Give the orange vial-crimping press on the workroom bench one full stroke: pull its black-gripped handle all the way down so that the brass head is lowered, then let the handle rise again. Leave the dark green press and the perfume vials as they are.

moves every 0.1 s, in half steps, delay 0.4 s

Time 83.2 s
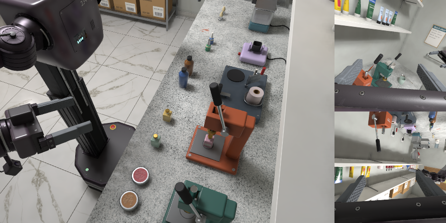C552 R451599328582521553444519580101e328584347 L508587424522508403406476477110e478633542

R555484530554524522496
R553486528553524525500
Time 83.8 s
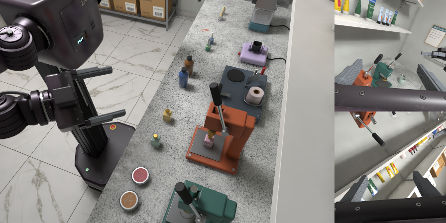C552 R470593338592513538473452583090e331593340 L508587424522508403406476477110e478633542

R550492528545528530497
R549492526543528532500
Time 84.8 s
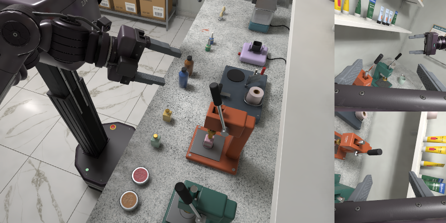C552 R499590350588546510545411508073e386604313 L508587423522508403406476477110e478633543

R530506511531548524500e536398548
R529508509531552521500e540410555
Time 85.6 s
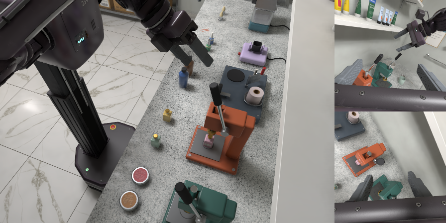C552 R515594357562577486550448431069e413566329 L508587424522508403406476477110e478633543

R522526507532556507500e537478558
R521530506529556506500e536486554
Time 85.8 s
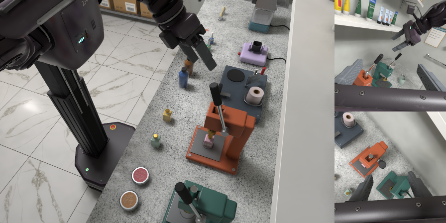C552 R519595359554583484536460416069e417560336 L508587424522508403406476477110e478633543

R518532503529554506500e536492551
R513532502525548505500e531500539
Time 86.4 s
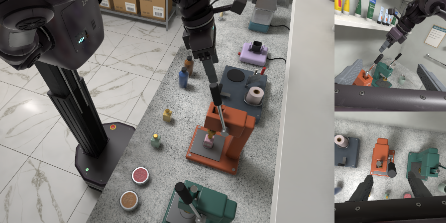C552 R527605362535593486477493403069e429552355 L508587424522508403406476477110e477633543

hold
hold
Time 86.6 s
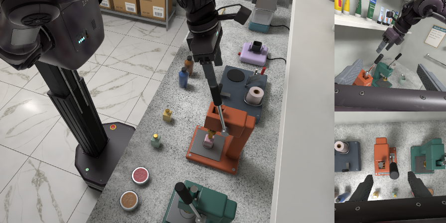C552 R528608362532594487466499406069e431551358 L509587424522508403406476477110e478633543

hold
hold
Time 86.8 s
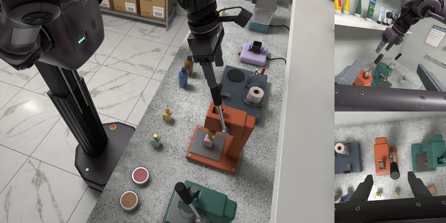C552 R528608362532594487463500407069e431551359 L508587424522508403406476477110e477633543

R495498497
R492498497
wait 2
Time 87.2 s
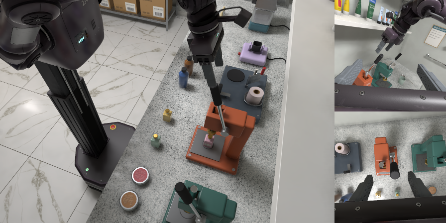C552 R528608362532594487463500407069e431551359 L508587424522508403406476477110e477633543

hold
R504542489500498500481
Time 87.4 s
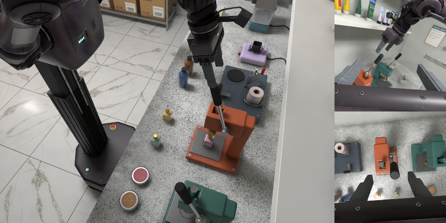C552 R528608362532594487463500407069e431551359 L508587424522508403406476477110e477633543

R510584481500498500472
R516586481500500500500
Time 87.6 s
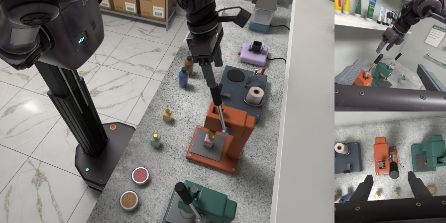C552 R528608362532594487463500407069e431551358 L508587424522508403406476477110e477633543

R515568487500500500475
R510546494
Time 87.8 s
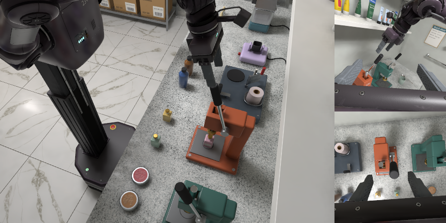C552 R528609362532594487464500407069e431551358 L508587424522508403406476477110e477633543

R504526499e513512502
R500510500
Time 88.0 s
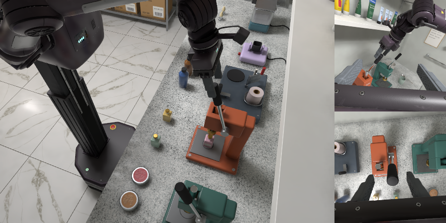C552 R530620360532594488464500407057e433555355 L508587424522508403406476477110e477633543

hold
hold
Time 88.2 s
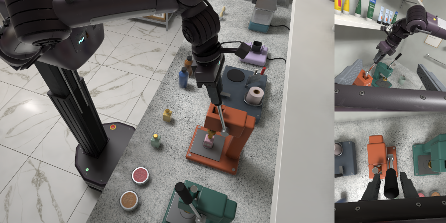C552 R532627358531594488464500407040e435559353 L509587424522508403406476477110e477633543

R497500497500500500461
hold
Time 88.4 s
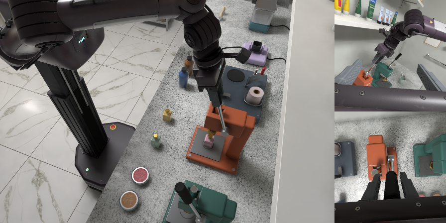C552 R533629358531594487464500407040e436560353 L508587424522508403406476477110e477633543

hold
R494498500
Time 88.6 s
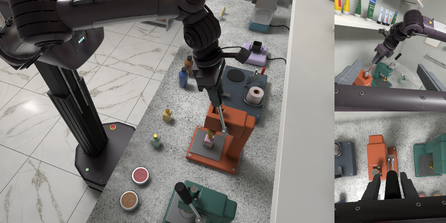C552 R533629358532594487464500407040e436560353 L508587424522508403406476477110e477633543

hold
hold
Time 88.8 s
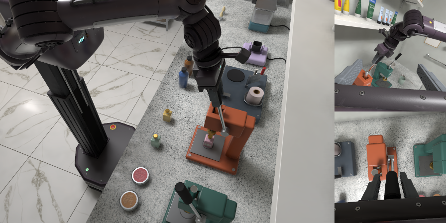C552 R533629358531594487464499407040e436560353 L508587424522508403406476477110e477633543

hold
hold
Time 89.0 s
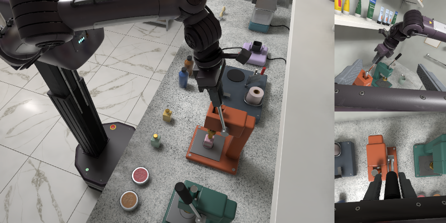C552 R533629358531594487464499407028e436560353 L508587424522508403406476477110e477633543

R484502506
R467510510
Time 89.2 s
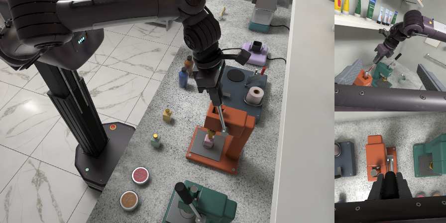C552 R533629358532594487464500407024e436560352 L508587424522508403406476477110e477633543

R445524519501500502500
R430536523
R427546526e479506476
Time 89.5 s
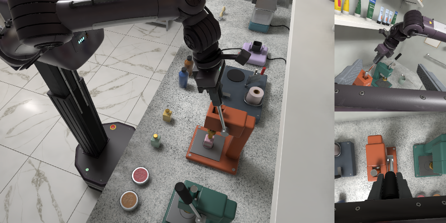C552 R533629358532594488464500407024e436560352 L508587424522508403406476477110e477633543

R429554525e486508481
R435562522e489524469
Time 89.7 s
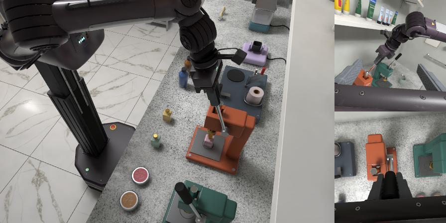C552 R530630358534593487464500407024e433560349 L509587424522508403406476477110e477633543

R440568520e502538469
R449570518e505542469
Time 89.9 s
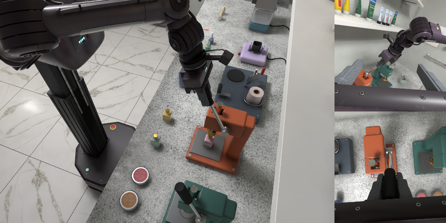C552 R524634361535593487464500407024e429560344 L508587424522508403406476477110e477633543

R455576515e507536478
R462580511
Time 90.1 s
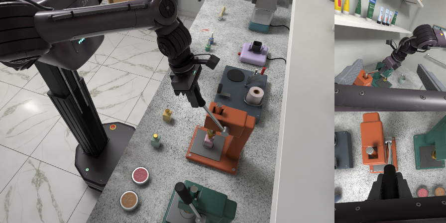C552 R517639364534593487464500407024e426561341 L508587424522508403406476477110e477633543

R470580508e515546484
R480572504e517554483
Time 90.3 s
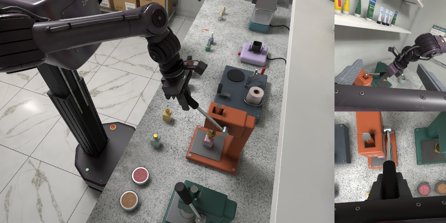C552 R511646366533593486463499407024e426564338 L508587424522508403406476477110e477633543

R486560502e515552484
R492544499e511540488
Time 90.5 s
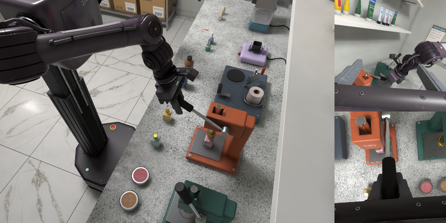C552 R507654368533593487464500407024e426568335 L508587424522508403406476477110e477633543

R496530498e508532491
R496518498
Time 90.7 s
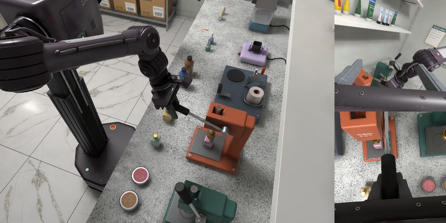C552 R504663369533594487464500407024e427572334 L508587424522508403406476477110e477633543

hold
hold
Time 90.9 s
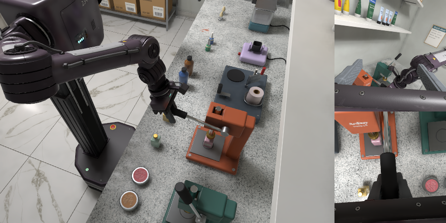C552 R502670369532594487464500407024e429578332 L508587424522508403406476477110e478633543

hold
R497500497
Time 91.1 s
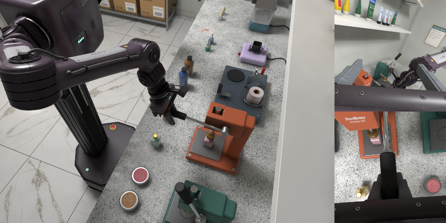C552 R502672370533594487463500407024e429581331 L508587424522508403406476477110e477633543

R499482496
R505454493
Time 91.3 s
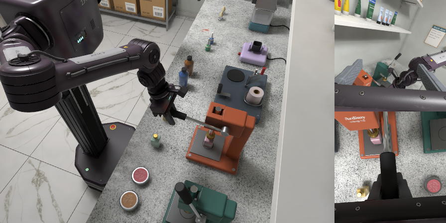C552 R502672370533594487463500407024e429581331 L508587424522508403406476477110e477633543

R513424491
R525410486e493462514
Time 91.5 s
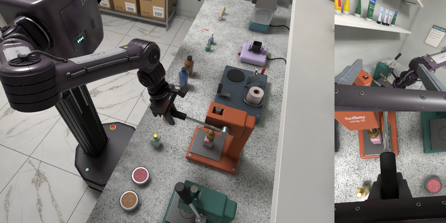C552 R502672370533594487463500407024e429581331 L508587424522508403406476477110e477633543

R532410483e499460520
R543412479
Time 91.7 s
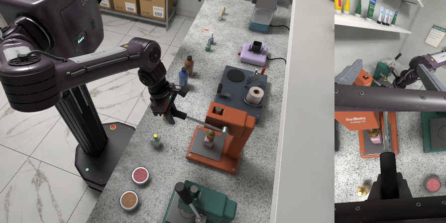C552 R502670370531594488463500407024e429581331 L509587424522508403406476477110e477633543

R550418478e509462532
R557426474e515458542
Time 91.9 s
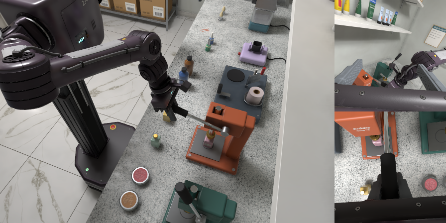C552 R504662369531594488463500407024e428578331 L508587424522508403406476477110e477633543

R563430472e522468544
R567440471e532482543
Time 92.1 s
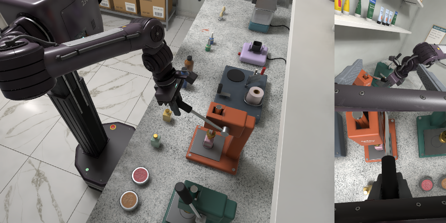C552 R507653367530595488464500407024e427573333 L508587424522508403406476477110e477633543

R567450471e535492544
R554464477
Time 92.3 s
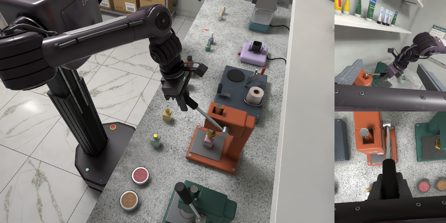C552 R513644365530595488464500407024e428569337 L508587424522508403406476477110e478633543

R537476484
R518486490
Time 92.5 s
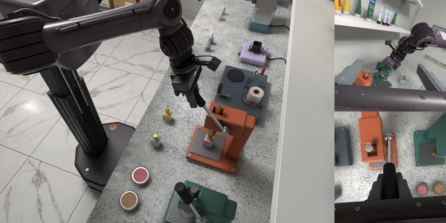C552 R520637363529595488463500407024e431565342 L508587424522508403406476477110e478633543

hold
hold
